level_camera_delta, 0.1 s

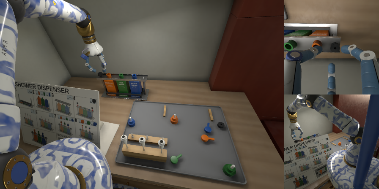R -270 361 634, 1 100 0, -76 0 65, 50, tips 0 -33 147, 29 16 147, -29 17 147. Base. Camera 538, -6 68 73, 100 9 0

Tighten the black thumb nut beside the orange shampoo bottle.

R500501500500500500499t500502500i499500500m501499500 B500500500
